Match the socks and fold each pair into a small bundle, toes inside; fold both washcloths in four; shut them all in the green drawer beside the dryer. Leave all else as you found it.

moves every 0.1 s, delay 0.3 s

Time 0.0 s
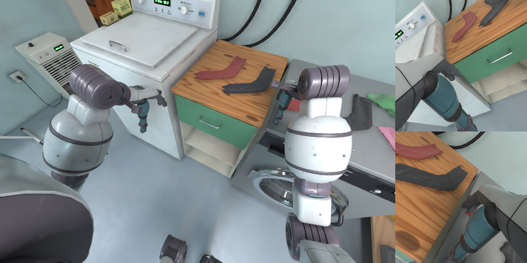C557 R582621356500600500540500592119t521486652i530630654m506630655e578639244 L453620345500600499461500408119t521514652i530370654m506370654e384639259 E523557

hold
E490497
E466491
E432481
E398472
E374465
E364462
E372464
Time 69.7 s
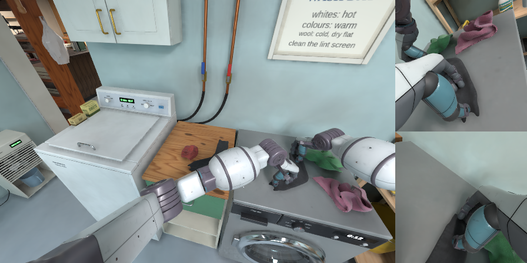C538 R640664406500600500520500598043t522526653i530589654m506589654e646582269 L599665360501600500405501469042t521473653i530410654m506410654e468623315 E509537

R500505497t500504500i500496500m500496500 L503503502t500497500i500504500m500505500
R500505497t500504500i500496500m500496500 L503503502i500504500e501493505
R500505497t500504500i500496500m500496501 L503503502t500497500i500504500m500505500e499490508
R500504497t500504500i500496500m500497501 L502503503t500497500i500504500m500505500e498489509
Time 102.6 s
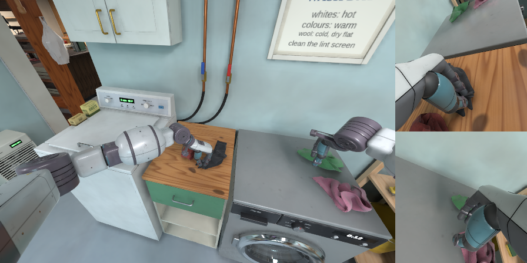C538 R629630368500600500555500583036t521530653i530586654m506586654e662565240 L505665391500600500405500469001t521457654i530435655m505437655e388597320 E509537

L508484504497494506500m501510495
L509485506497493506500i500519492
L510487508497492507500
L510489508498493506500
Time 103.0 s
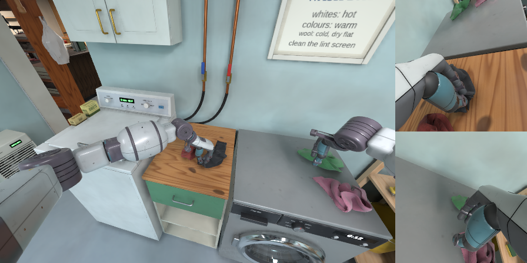C538 R629629368500600500555500583036t521530653i530586654m506586654e662565240 L506661392495600498406495466000t521455653i529434655m506438655e391594323 E509537

L509491506498495505500
L505496504499497503500
hold
hold
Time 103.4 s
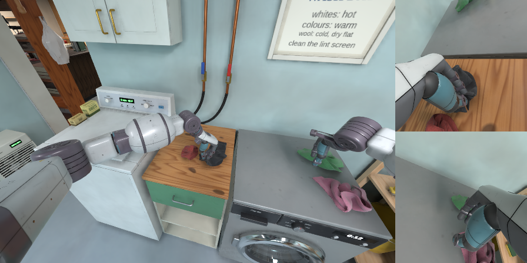C538 R629630368500600500555500583036t521530653i530586654m506586654e662565240 L509655394487599493411485457000t521455653i530435655m505439655e397590328 E509537

hold
hold
L502499501499498501500
L505497504498496503500
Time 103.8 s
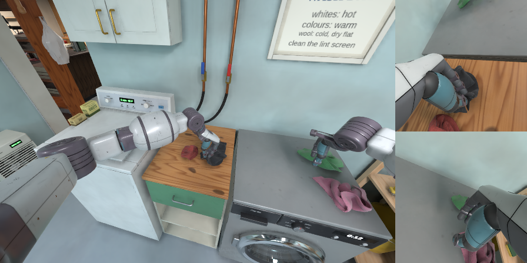C538 R629630368500600500555500583036t521530653i530586654m506586654e662565240 L511654395484598492413482455000t521455653i530435655m505439655e400589329 E509537

L509496507496493505500
L512496509495491507500
L514497511495489508500
L516497512495489509500
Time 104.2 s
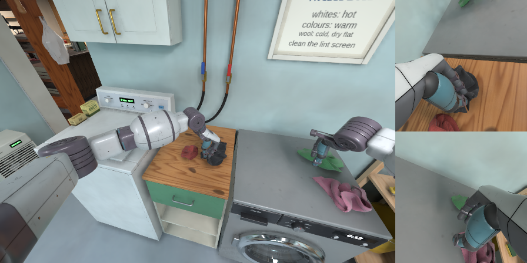C538 R629630368500600500555500583036t521530653i530586654m506586654e662565240 L511653396483598490414480453000t521455653i530435655m505439655e401589330 E509537

L516498513494488509500e539488515
L516501513493488509500e541488514
L515503513493487508500
L516505513493487508500
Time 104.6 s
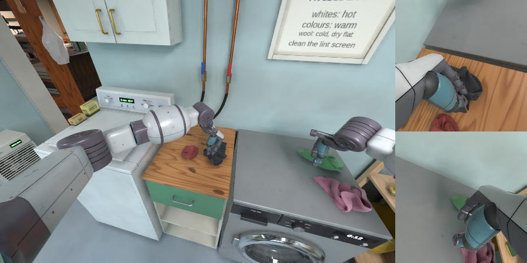C538 R629630368500600500555500583036t521530653i530586654m506586654e662565240 L516652400475595480424468443000t521455653i530435655m505439655e413586335 E509537

L515506514493487507500
L515509513493488507500
L514511512493488506500
L514512512494489506500
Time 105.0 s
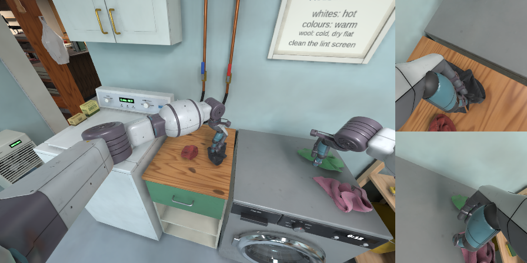C538 R629629368500600500555500583036t521530653i530586654m506586654e662565239 L522652404469589466439454435000t521455654i530435655m505439655e430582339 E509537

L511513511494490505500
L510513509495491504500
L508512507496493503500
L506509505498496502500
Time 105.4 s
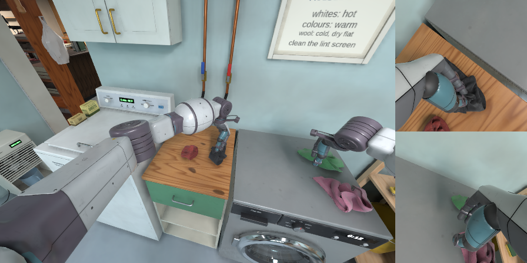C538 R629629368500600500555500583036t521530653i530586654m506586654e662565239 L527656408469581451455442432000t520455654i530435655m505439655e450581340 E509537

L503505503500498501500
hold
hold
L499501500500500500500
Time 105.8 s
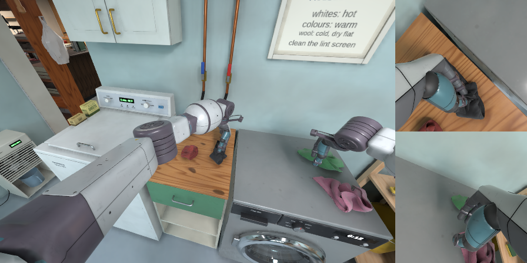C538 R629629368500600500555500583036t521530653i530586654m506586654e662565239 L531660411471576442465436432000t520455654i530436655m505439655e466580338 E509537

hold
hold
hold
L500499499t504475491i499514494m501506496
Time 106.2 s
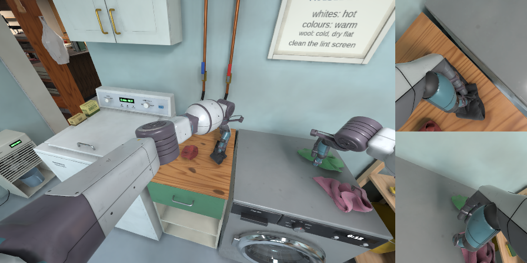C538 R629629368500600500555500583036t521530653i530586654m506586654e662565240 L531660411471577443465436431000t520455654i530436655m505439655e467580338 E509537

L499498499t502489496i500501498m501495499
L499498499t501504499i500488500m501489499
L499498499t501509500i501482502m501483501
L500498498t501513500i500485500m500484500
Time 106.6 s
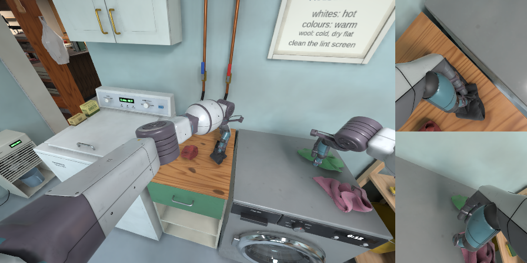C538 R629629368500600500555500583036t521530653i530586654m506586654e662565239 L531660411471577443465436432000t520455654i529435655m505439654e467580338 E509537

L500498498t500509501i500492500m500490501
L500498498t500503500i500500499m500497500
L499497499
L501493503
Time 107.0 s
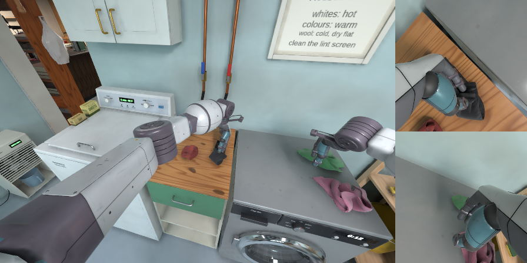C538 R629629368500600500555500583036t521530653i530586654m506586654e662565239 L531660411471577443466436431020t521462653i530420656m506423654e465580338 E509537

L503490506t500499500
L505488508
L505489508
L504488509
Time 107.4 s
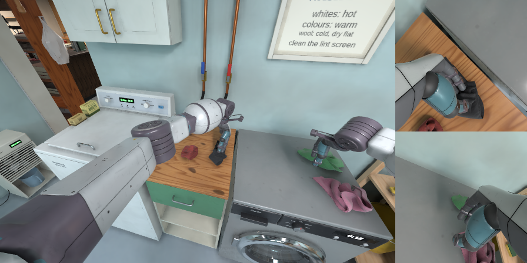C538 R629629368500600500555500583036t521530653i530586654m506586654e662565239 L531658410471577443465436432025t521465653i530420655m506420654e464580339 E509537

L504489508
L502494505
hold
hold
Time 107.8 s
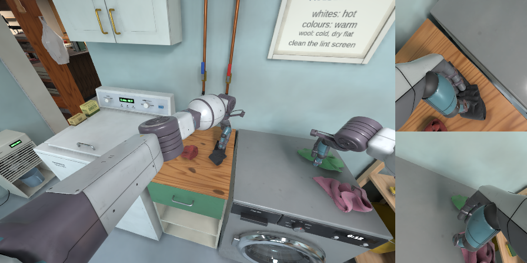C538 R629629368500600500555500583036t521530653i530586654m506586654e662565239 L532653414471577442465436432024t521464653i530420655m506420654e471576338 E509537

hold
hold
L500496504503499499500t500504500i500496500m500496500
L501493508507498497500t500507500i500493500m500493500
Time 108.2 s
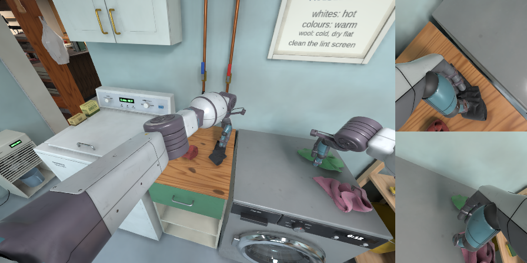C538 R629629368500600500555500583036t521530653i530586654m506586654e662565239 L533652415471577442465436432024t521464653i530420655m506420654e474574338 E509537

L501490513512496495500t500508500i500492500m500492500
L501490515514495493500t500506500e455501508
L501492516516494493500i500497500m500497500e456501506
L502495515516494492500
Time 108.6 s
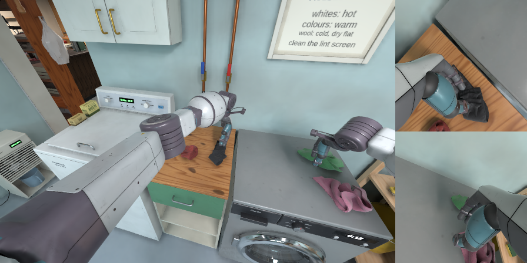C538 R629629368500600500555500583036t521530653i530586654m506586654e662565239 L533651417473579446466439428030t521467653i530417655m506416654e469574339 E509537

L504501514517494493500
L504505514517495493500
L504511513518496493500
L503515512517496494500
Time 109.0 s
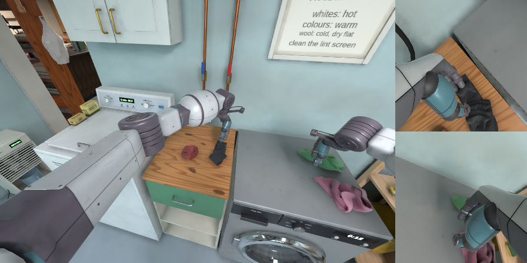C538 R629629368500600500555500583036t521530653i530586654m506586654e662565239 L535648424484591462467459415042t521473653i530411655m506411654e454575341 E509537

L503516509514497495500
L503513506511498496500
L502508503
hold
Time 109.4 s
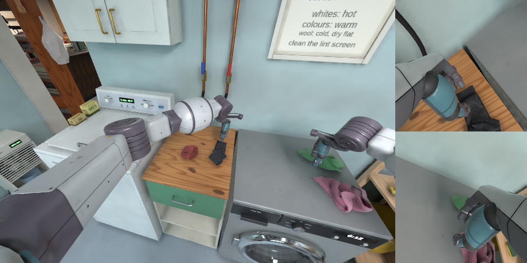C538 R629629368500600500555500583036t521530653i530586654m506586654e662565239 L536652430494599484470483406042t521473653i530411655m506411654e443580341 E509537

hold
hold
hold
L499502500t500496500i500504500m500503500
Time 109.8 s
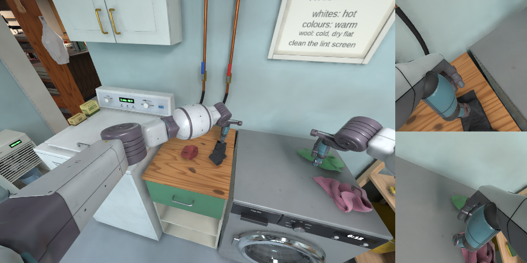C538 R629629368500600500555500583036t521530653i530586654m506586654e662565239 L537655432498600494471493405042t521473653i530411655m506411654e440583340 E509537

L498505500501501500500i500502500m500501500e497499500
L497508499t501488498i500507499m500504499
L496510498500502500500t500498500i500502500m500502500
L497511498499503500500t500496499i500504499
L496512498500503500500t501491498i500507498m500504499
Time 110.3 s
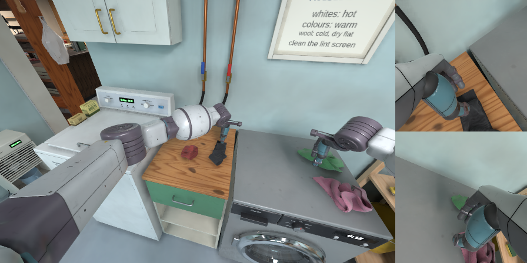C538 R629629368500600500555500583036t521530653i530586654m506586654e662565239 L537657432498600494470494405037t521470653i530413655m506412654e440583340 E509537

L498508499t500502500i500499500m499500500
L498507498500501500500t500505501i500497501m500501500
Lt499508502m500499501
hold
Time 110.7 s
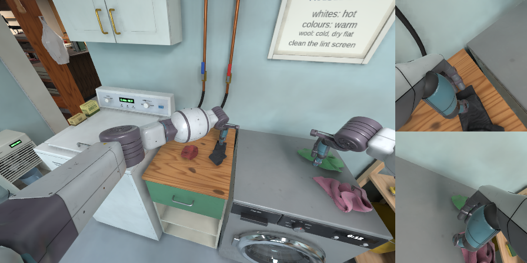C538 R629629368500600500555500583036t521530653i530586654m506586654e662565239 L535661431498600494467494406023t522462651i530420653m506416654e438585339 E509537

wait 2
L500504500
L500507500
L500510500
L500508500
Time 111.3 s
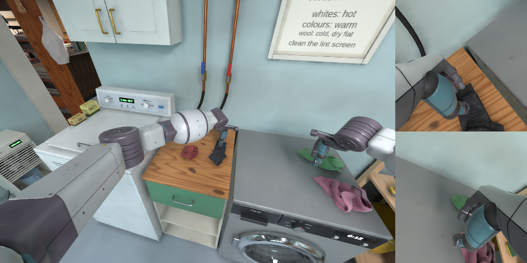C538 R629629368500600500555500583036t521530653i530586654m506586654e662565239 L535662431498600494467494406033t521469653i530415654m506415655e438586339 E509537

L500506500
hold
hold
hold
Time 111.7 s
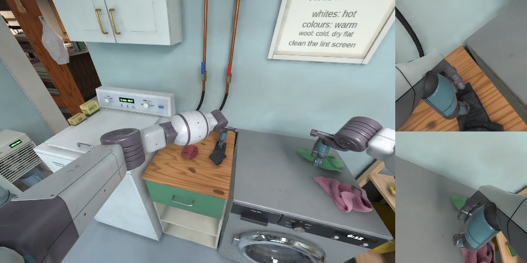C538 R629629368500600500555500583036t521530653i530586654m506586654e662565239 L535665431498600494467494406033t521469653i530416654m506415655e439588338 E509537

hold
Lt500495500i500502500m500503500
Lt500493500i500504500m500505500
hold
Lt500495500i500504500m500505500
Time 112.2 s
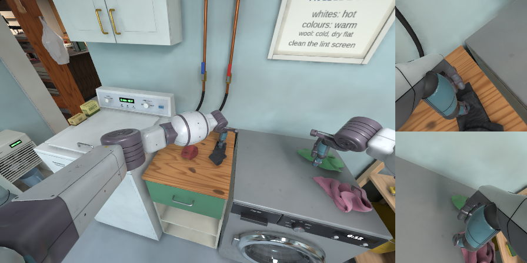C538 R629629368500600500555500583036t521530653i530586654m506586654e662565240 L535665431498600495467494406033t521469653i530416654m506415654e439588338 E509537

Lt500495500i500504500m500505500
Li500504500m500505500
Lt500495500i500504500m500505500
Lt500495499i500504500m500505500
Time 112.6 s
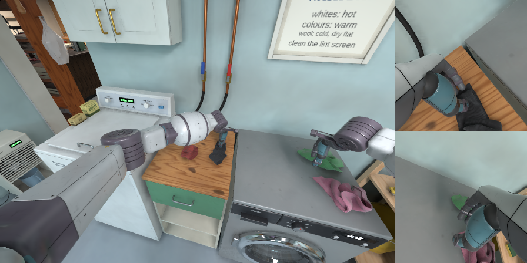C538 R629629368500600500555500583036t521530653i530586654m506586654e662565240 L535665431498600495467494406022t521463653i530420654m506421654e439588338 E509537

Lt500495499i500504500m500505500
Lt500495500i500504500m500505500
Li500504500m500505500
Lt500496500i500504500m500505500
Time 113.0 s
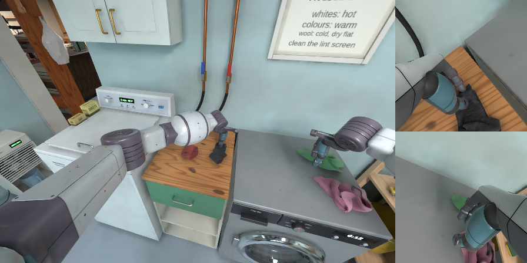C538 R629629368500600500555500583036t521530653i530586654m506586654e662565240 L535665431498600494467494406012t521458653i530425654m506427654e439588338 E509537

Lt500494500i500504501m500505500
Lt500494499i500504500m500506499
Lt500493500i500506500m500506500
Lt500498499i500507499
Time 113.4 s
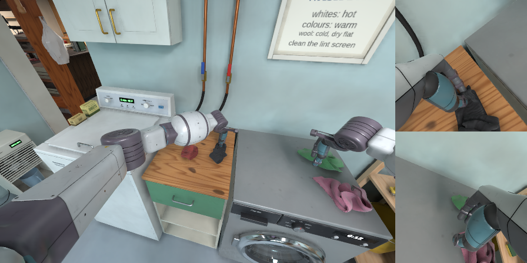C538 R629629368500600500555500583036t521530653i530586654m506586654e662565240 L535665431498600494467494406004t521455654i530429654m506432655e439588338 E509537

Li500507499
Lt500489497i500506498m500504498
Lt501478493i500511495m501507496
Lt503468489i499517493m501510495
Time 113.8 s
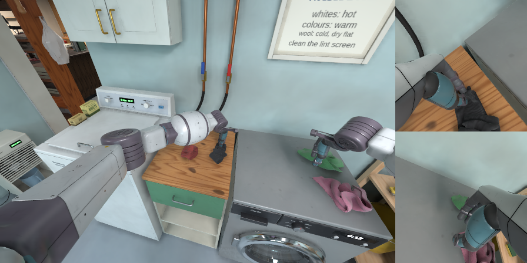C538 R629629368500600500555500583036t521530653i530586654m506586654e662565240 L535665431498600494467494406000t521454655i530432656m505436656e439588338 E509537

Lt503466487i499519492m501511494
L499503499
L499504498499500500500i499520491
L498504497t503467487
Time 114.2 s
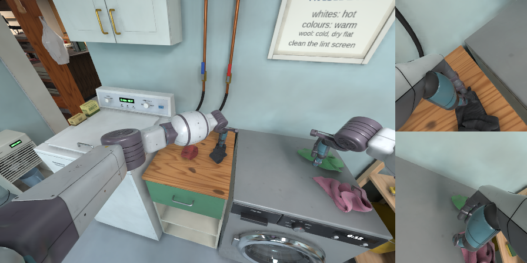C538 R629629368500600500555500583036t521530653i530586654m506586654e662565240 L535665431498600494467494406000t522453655i530433655m505437655e439588338 E509537

L498503496
L498503496
L498504496499500501500
L498504497
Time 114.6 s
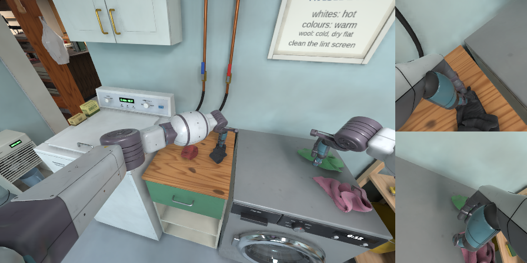C538 R629629368500600500555500583036t521530653i530586654m506586654e662565240 L535665430498600494466493406000t521452654i530433655m504438655e438588338 E509537

L498503497
L498504497499500500500
L498504497
hold
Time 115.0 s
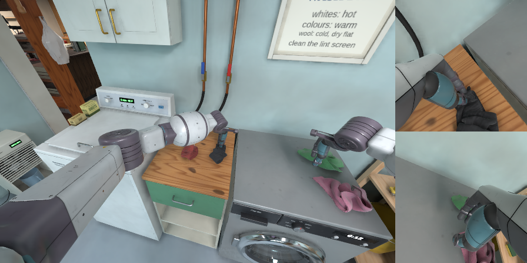C538 R629629368500600500555500583036t521530653i530586654m506586654e662565240 L535665429497600493466493406000t521452654i529433655m504438655e437588338 E509537

L499503499499500501500
hold
hold
hold
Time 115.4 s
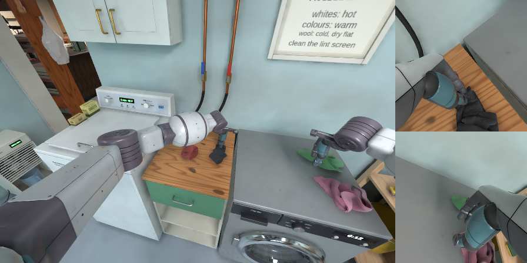C538 R629629368500600500555500583036t521530653i530586654m506586654e662565240 L534665428498600493466492406000t521452654i529433655m504438655e436588338 E509537

L499500499500500500500
L498497498501501499500
L498491497503501499500e487495501
L497486495504501499500e484493501
L498483494505502498500
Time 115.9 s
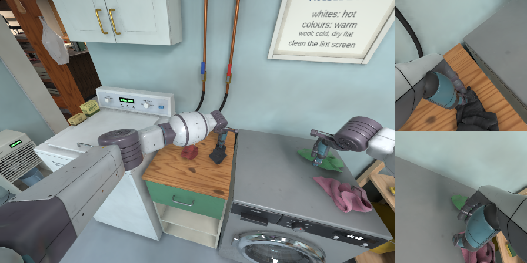C538 R629629368500600500555500583036t521530653i530586654m506586654e662565240 L534665428497600492466492406000t521452654i529433655m504438655e436588338 E509537

L497486493505502498500
L497488491505502497500
L496487490506502497500
L495487490506502497500
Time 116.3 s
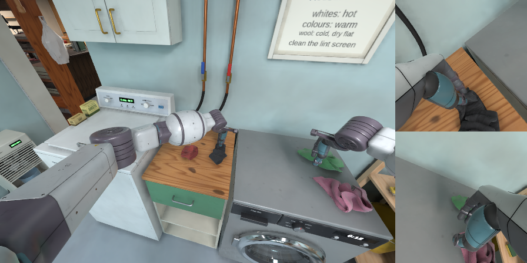C538 R629629368500600500555500583036t521530653i530586654m506586654e662565239 L533660426499600498465497407000t521452654i529433655m504438655e430586338 E509537

L494488489506502498500
L495491490505502498500
L497494492503502499500
L499497496501501499500
